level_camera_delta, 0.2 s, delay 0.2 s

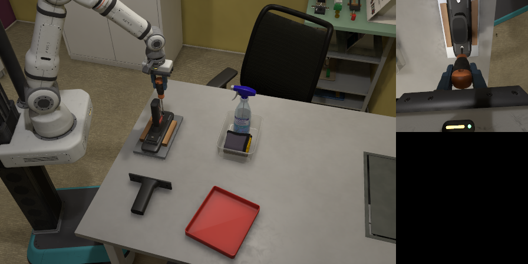R -167 974 1202, 1 100 3, -97 0 26, 32. Base. Camera 1199, -1 72 69, 100 1 0

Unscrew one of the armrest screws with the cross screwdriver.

R500506499497500500497 B500500500
